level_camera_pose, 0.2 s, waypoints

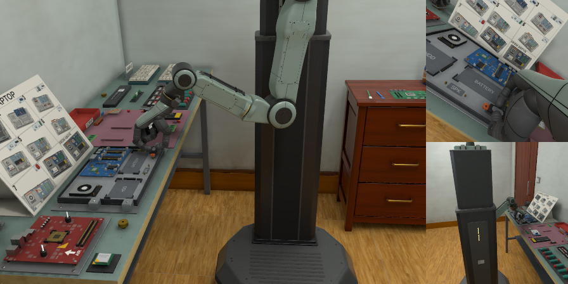R -211 588 1239, 6 99 -8, -99 7 11, 3, tips 22 40 128, 25 70 131, 8 54 75, -14 52 67. Base. Camera 618, -1 41 91, 100 4 0
R447647560506599492401507511003t500500500i500500500m500500500r500500500 B500500500

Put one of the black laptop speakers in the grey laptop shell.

R447647560504599490401506514001t501504498i501497498
